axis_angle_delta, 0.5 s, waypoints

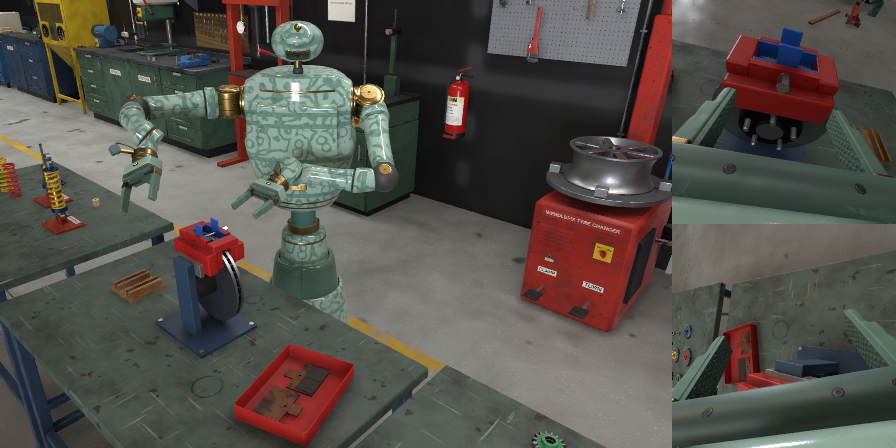R 593 -386 407, 77 6 -64, -31 -84 -45, 110. L 445 -127 326, 72 -61 -33, -65 -76 0, 90. Base. Camera 1907 192 960, -91 -3 -42, -3 100 0

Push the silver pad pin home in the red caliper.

done
